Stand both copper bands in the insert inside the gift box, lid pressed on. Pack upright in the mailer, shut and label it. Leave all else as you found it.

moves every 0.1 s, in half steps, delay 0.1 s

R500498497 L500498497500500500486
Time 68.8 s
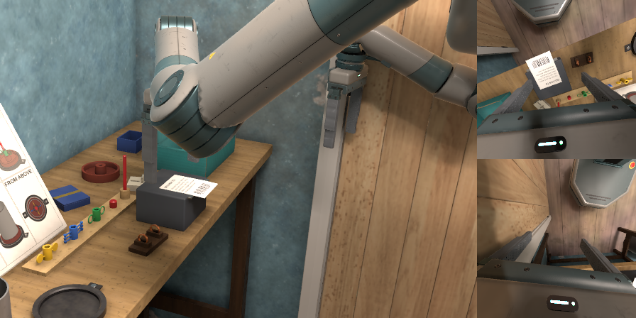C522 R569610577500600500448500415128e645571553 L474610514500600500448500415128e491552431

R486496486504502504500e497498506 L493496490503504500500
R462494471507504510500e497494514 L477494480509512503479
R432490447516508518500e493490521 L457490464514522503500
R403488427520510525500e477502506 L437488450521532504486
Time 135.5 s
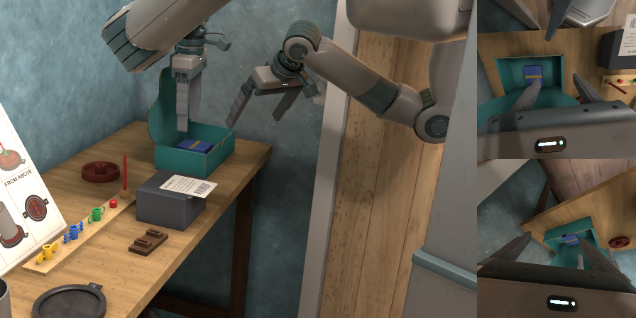C522 R515604579468583546418500443128e614582548 L476607574501600501480502402085e462540493

B482502518
hold
L495506514
hold
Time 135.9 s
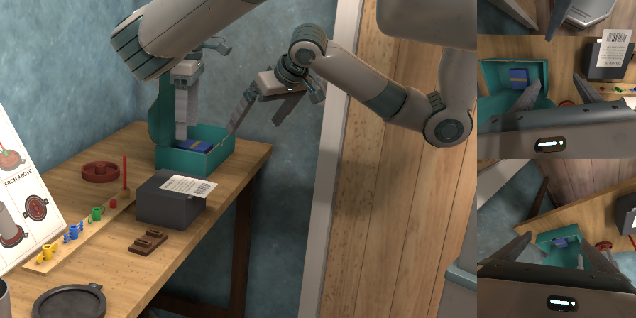C522 R514604570466582545421500439128e615582543 L476607564501600502484502401085e467540478

hold
hold
hold
hold
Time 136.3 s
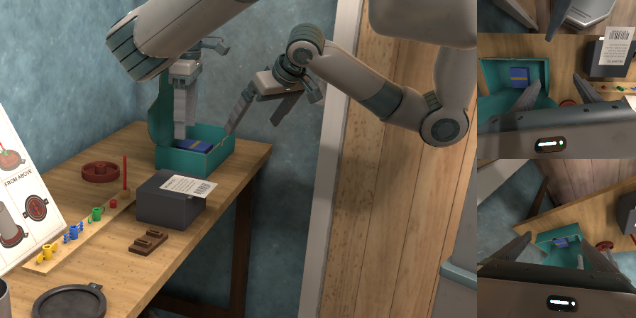C522 R514604571466583545421500439128e615582543 L476607564501600502484502401085e466540479

hold
hold
hold
hold
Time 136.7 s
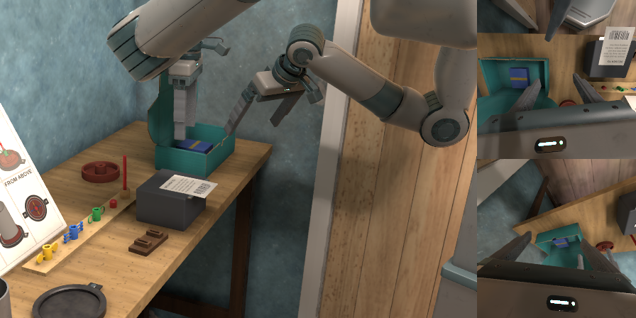C522 R514604571466583545421500439128e615582543 L475607565501600501484501401085e467540479

hold
hold
R494500508498506499488 L496484499503508502485
R489500519497512498475 L492470501506518505470
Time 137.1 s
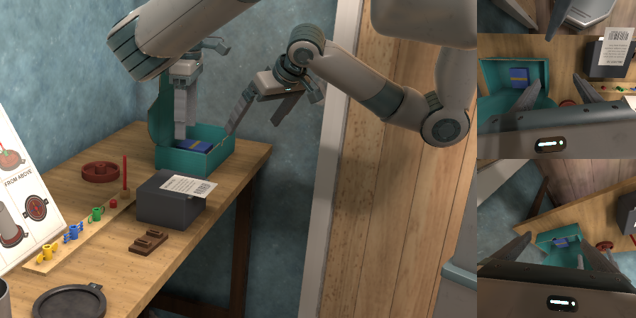C522 R514604571466583545421500439127e615582543 L476607564501600502484502401085e466540479

R482500529495520496500 L485450504510530507500
R480498535495526496488 L480436503513538507485
R476498540494530495500 L479430505514544508500
R475496548494532495487 L476434505516546509484
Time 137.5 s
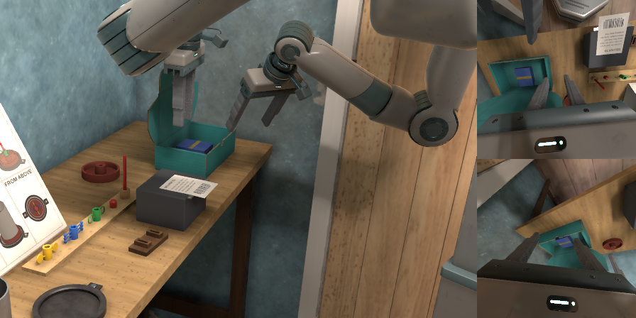C522 R512604575471584546416500446091e609582542 L474601565498600506472505404040e463537477

R473492557492534497500 L478444506515548511500
R475488566491534499488 L478452506515548511500
R477480577490534500500 L478462506515546511500
R480476582490534500488 L478470506516546509500
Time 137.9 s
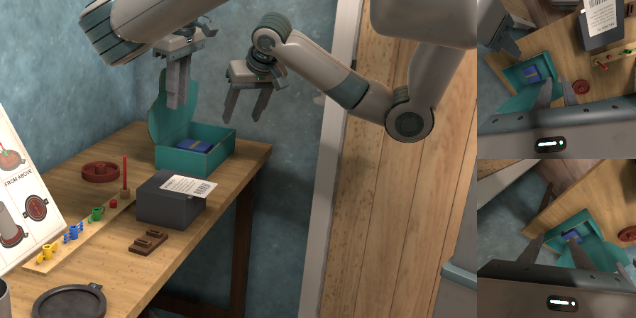C522 R507603585482587546407500464066e597581542 L469591566495599516445511417024e457533473

R483470589490532503500e430470543 L478478506516546509500
R485466590490532503487e433468548 L479482505516548509500
R487464594489530505500 L481486506515548511500
R487462594489528505488 L481490506516546512500e476484468
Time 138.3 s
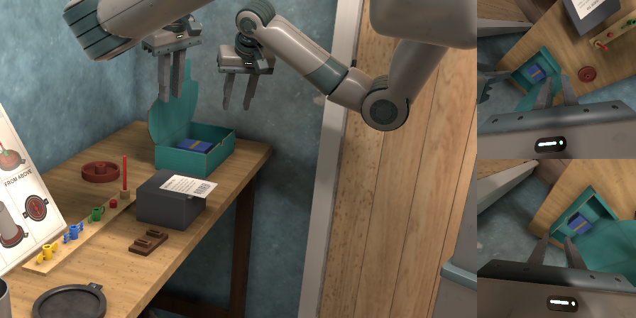C522 R504599599489589544402498481041e586577548 L466588567496597525426514434024e453530468

R488462595489528505500 L481494506517546510500
R487462594490528503495 L481496506517546510500
R485462593490530503500 L481496506516548509500
R482462590489530502500 L482498504516548509500
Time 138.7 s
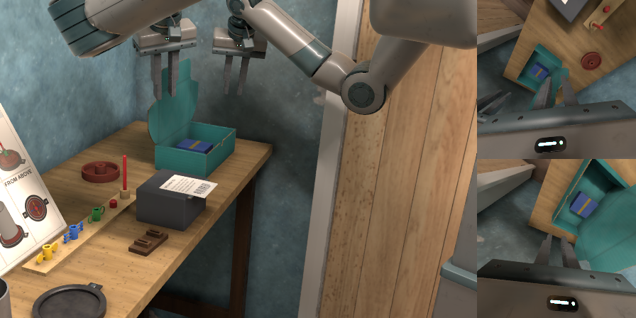C522 R501594614494592540400495497024e576571556 L462587569498594535411514457024e450528462

R480464589489530502500 L481498506516546509500
R476466584488532499500 L482500504516546509500
R471472578490532497500 L482502504516546512500
R463476569488532496500 L482504504516546512500
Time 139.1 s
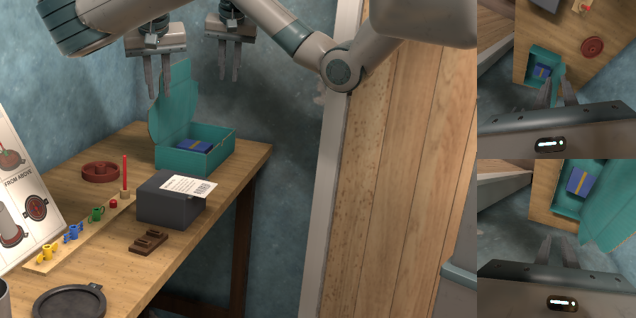C522 R498589626500594535401495512024e566562564 L460587570502591541403512478024e447527457

R448488559491526496500 L482506504516546512500
R434498546492520497500 L482508504516546509500
R427508533494514498500 L485512504516548509500
R425512522496510499500 L483514503516546509500
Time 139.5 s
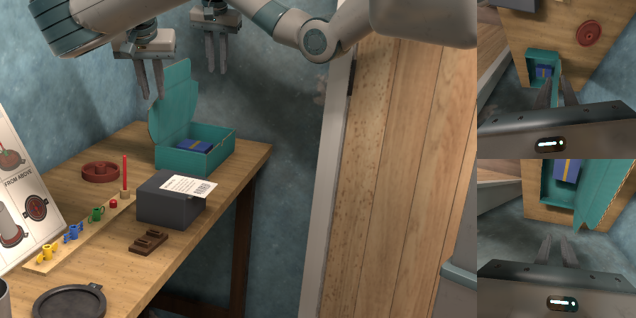C522 R489587637508596528404499529024e553548571 L456589571509587548401507508024e446527453

R432514513 L486512502514540508500
R444514506 L489508502511532508500
R462510502
L500500500505510504500
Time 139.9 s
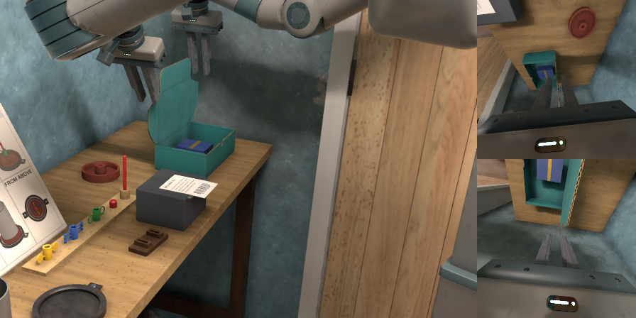C522 R478590640509596526405501532024e543536574 L454591571516584551404501529024e446527451

L503500500502504501500
hold
L503498500
hold
hold
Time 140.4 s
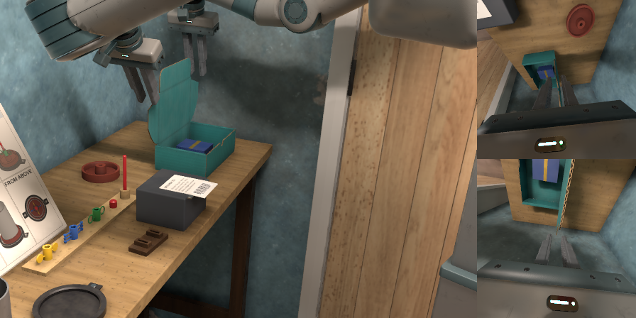C522 R476591640509596526405500532024e541533574 L453591571517584552405500532024e446527451

Re500490510
R504494498e506490516
R505492496e512492524
R506492495e513492527
Re511490523
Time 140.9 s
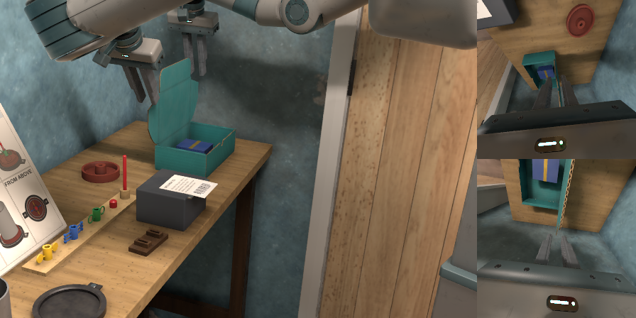C522 R476590640509596526405500532024e542533575 L453591571517584552405500532024e446527451

hold
hold
hold
hold
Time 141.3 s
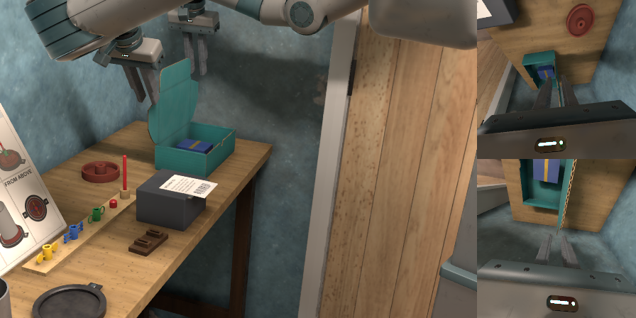C522 R477590639509596526405500532024e544533578 L453591571517584552405500532024e445527451

hold
hold
R504496498
R504496495
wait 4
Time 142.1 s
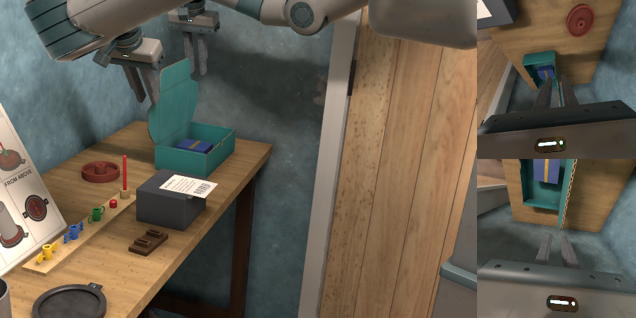C522 R477590639509596526405500532024e544534578 L453591571517584552405500532024e446527451

R503514502 L504520498
R504532505 L504540498
R504548505 L504562498e516524509
R503556502 L504566498
R504554501 L501564498
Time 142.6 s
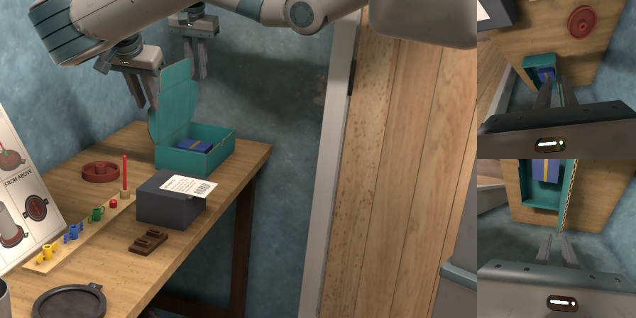C522 R477594640509596526405500532024e544533578 L454596571517584552405500532024e447530451

R504548498502500501500 L502556497
R504532498 L502538497
L501520498
hold
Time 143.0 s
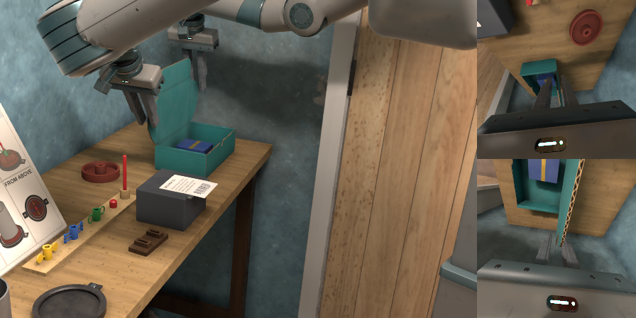C522 R477602640509596526405500532024e544534577 L454606571517584552405500532024e449533452

L503500500
hold
R504498498500500500495 L503498500500500500495
hold
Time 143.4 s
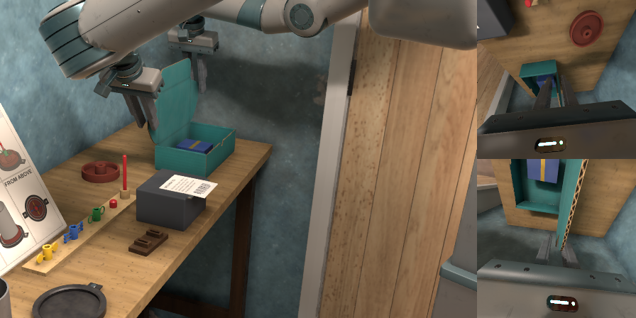C522 R477603640509596527405500532024e544534577 L454607571517584552405500532024e450534452

R504496498500500500495 L503498500500500500495
hold
R504496498500500500496 L504498498500500500496
hold
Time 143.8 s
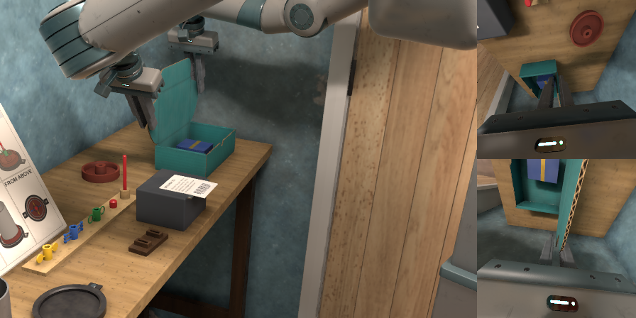C522 R477603640509596526405500532014e544534577 L454607571517584552405500532014e450534452

R504498498500500500497 L501498498500500500497
hold
R504498498500500500497 L501498498500500500497
hold
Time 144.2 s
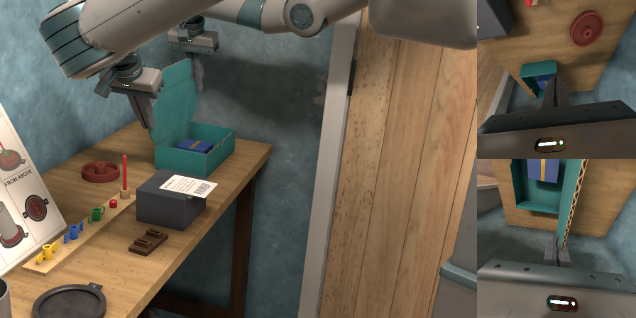C522 R477603640509596526405500532004e544534577 L454607571517584552405500532003e450534452

hold
L503498500500500500505
hold
R504498498500500500505
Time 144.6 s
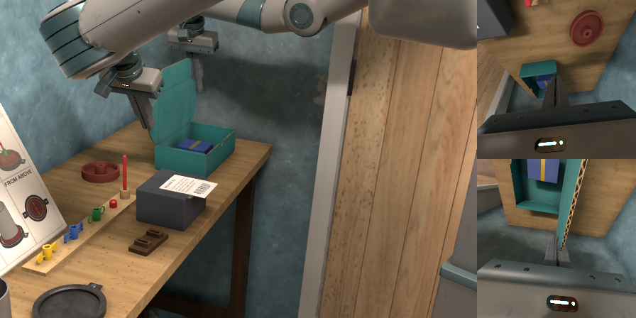C522 R477603640509596526405500532002e544534577 L454607571517584552405500532002e450534452

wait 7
L504498501
hold
hold
R505498496500506500500 L507496500500494500500
R508498496500512500500 L510496500500488500500
R512498494500524500500 L514498498500476500500
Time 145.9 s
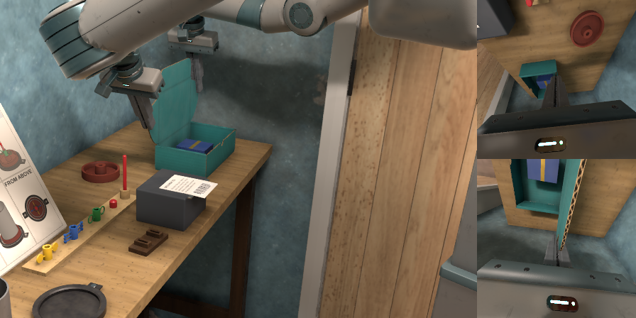C522 R477603640509596526406500533002e544534577 L454607571517584552405500531002e450534452

R516498492502534501500 L517498497500466500500
R518498488502544501500 L521498498500458500500
R522498486500550503500 L523498499500452500500
R523498485500552503500 L524498500502448501500
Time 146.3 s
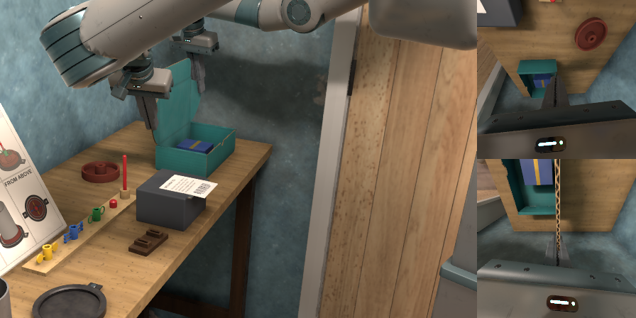C522 R479603639514596524413500549002e542532576 L456607570507584554401500513002e450536450

R523498482500554503500 L526498501500446503500
R521498481499554504500 L528498503502446504500
R522498479501554506500 L526500504502446504500
R524500478500554507500 L528500505504446505500
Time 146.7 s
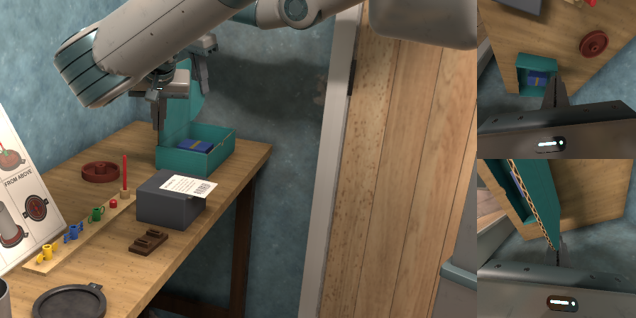C522 R482603637519596520431499572002e541531576 L460607570491584554401499485002e455543449

R522500476500552510500 L528500505504446508500
R523502475501552513500 L529502508506448509500
R521504474501552516500 L529504508509448511500e567548541
R521506474502552518500 L529506508509450514500
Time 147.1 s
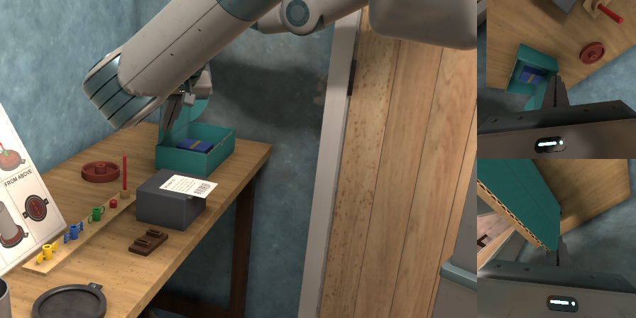C522 R485603634519597515454495588002e542534575 L463607571472581551410495457002e464551453

R521508474500550520500 L530506509513450517500
R521510474500548524500 L530508509514454518500
R521510474499546526500 L530510509516454519500
R520512472499544529500e541562468 L529512508518456520500
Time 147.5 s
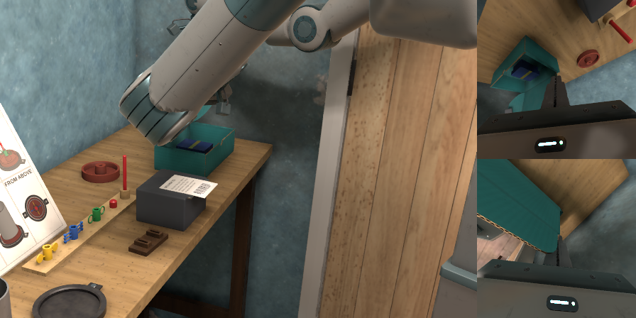C522 R488605630512599511480491597002e547543570 L467609573452575546425491435002e475559459

R517514473499544529500 L527512510518456520500
R514514473496544529500 L525514510519458518500
R513514475495542528500 L522512511520458517500
R510514475493542527500 L521512512521458515500e579514554
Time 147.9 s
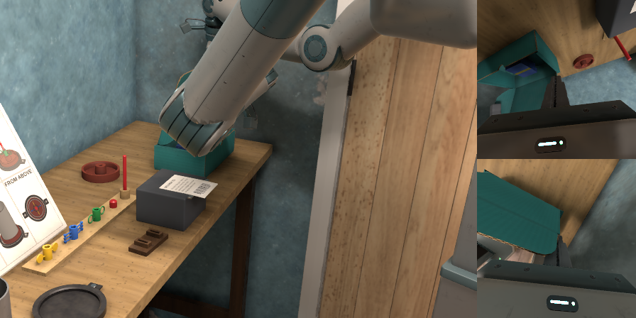C522 R490607627501600509502491600002e553553565 L471610574436566539441491419002e489565466

R508512476491540526500 L519512511521460515500
R506512477492538524500 L516510512521464512500
R507512480494530525500 L516510509519470514500
R509516484499520526500 L514512505516480519500
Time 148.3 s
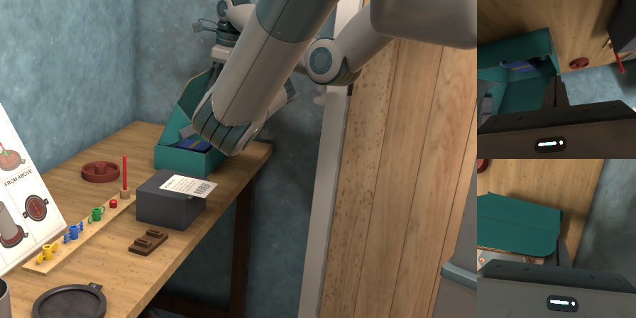C522 R492609623489599506524497597002e556559558 L473612576423555531461497408002e501567474

R511520488503510530500 L513516499514490525500
R511522491508504530500 L511518495512498528500
R510522493511502530500 L510518497512500528500
R509520494510500527500 L508516496508500526500
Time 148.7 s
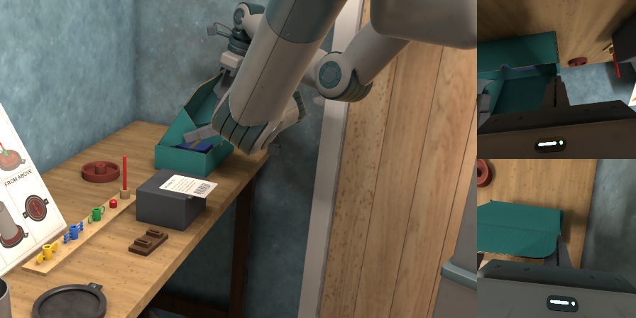C522 R493612622475596508533501594002e561565551 L475615577414543528469501405002e509568478

R508516496508500523500 L507514497508500520500
R505510496 L504508498505500514500
hold
hold
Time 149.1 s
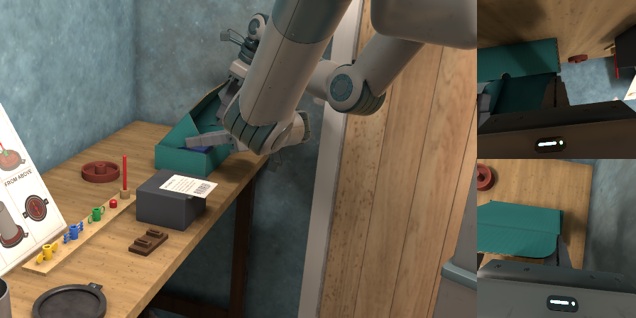C522 R494615621462592512533501594002e567570544 L476618576409530530469501405002e514569480

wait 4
L500498497
L498498496
hold
hold
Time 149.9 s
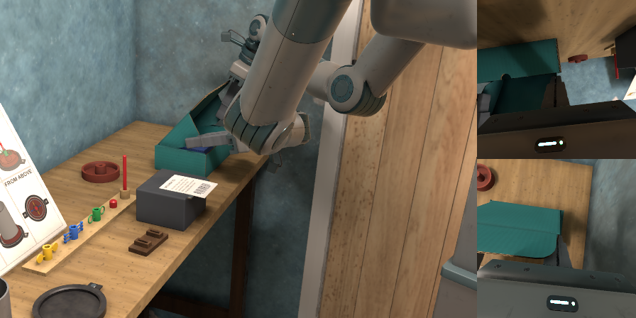C522 R494615621462592513533501594002e568571544 L476618577409529530469501405002e514569480

hold
R500498497500500503516
hold
hold
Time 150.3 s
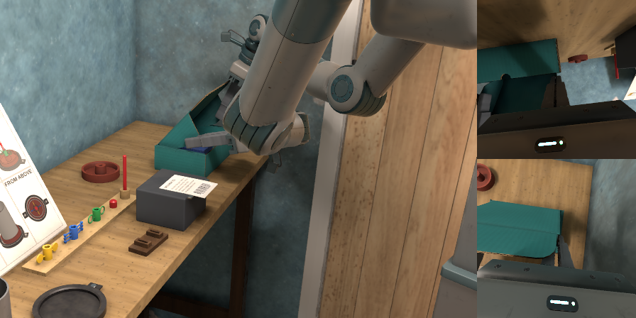C522 R494615621462592512533501594018e568571544 L476618576409530530469501405002e514569480

hold
R504494498
R521482491
R542464483501498498500e523512492
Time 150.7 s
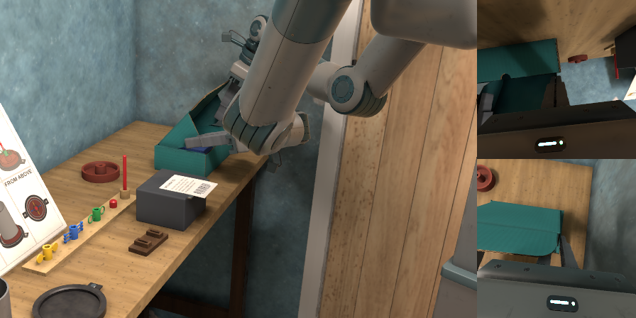C522 R494615621461591513533501594018e568571544 L476618576409530530469501405002e514569480

R558436470508492499500e536520484
R565414461514482498500
R558402453521474498500
R548398451526466499510
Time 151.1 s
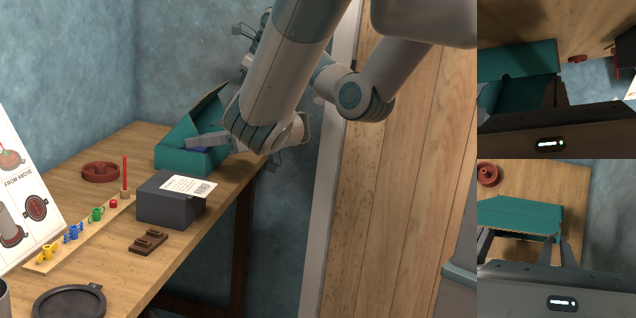C522 R500610619461591514531499595018e573574541 L476618576409530530469501405002e514569480

R539400449528462498500
R532402452531460498515e542516503
R527406453531460498500e540512509
R521414454531460498510e538510515
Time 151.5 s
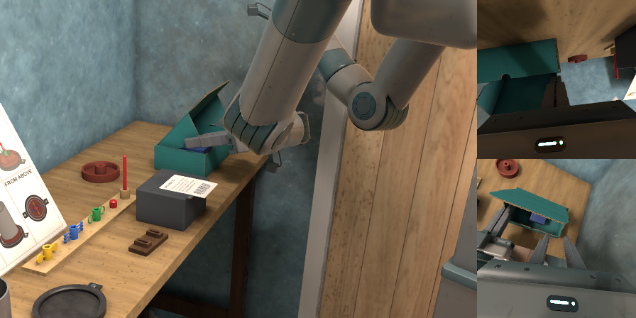C522 R509592611458589520512483598038e580577539 L476618576409530530469501405002e514568480

R517424456528460498500e536508519
R512438459528460498500
R504452464528460498500
R495466466528458498500
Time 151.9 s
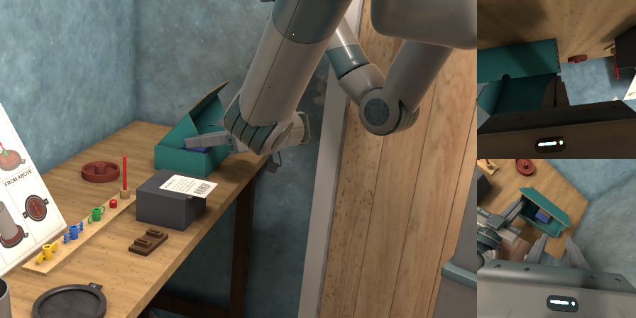C522 R512580604454585525491467594048e586579541 L476618576409530530469501405002e514569480

R487482473527458497500
R478496476527458497500
R468504482525458496500
R461510486524458495500
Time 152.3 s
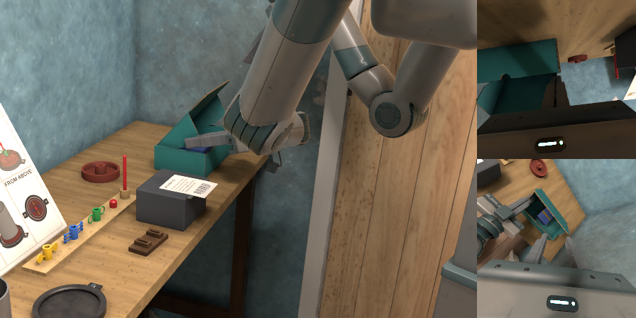C522 R510576600449582527470454584048e592580543 L476618576409530530469501405002e514569480

R453512491522456494500e517492544
R445512495521456491500
R435510498520456490500
R430506501519456487500
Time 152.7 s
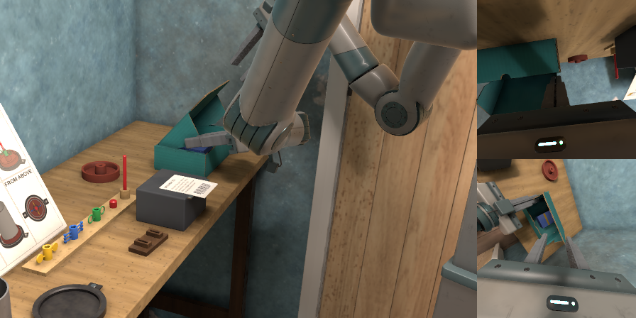C522 R503578599446580525451446568048e595579549 L476618576409530530469501405002e514569480

R424506502518456486500
R422504505517456483500
R419504506516456482500
R425504508516458482500
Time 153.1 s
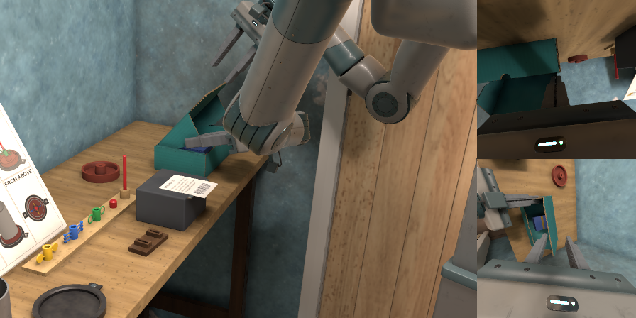C522 R492580599447582521432444548048e590575558 L476618576409530530469501405002e514569480

R446510503512466487500
R474518499510476490500
R503524490506486492500
R522528486501492491500
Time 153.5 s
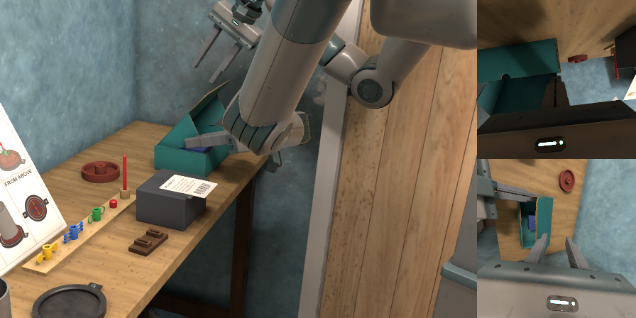C522 R482582601451585517420448530048e583569565 L476618576409530530469501405002e514569480

R531532485499496492500
R531538488497500490500
R525544489497500490500e518506498
R519552491495500489500
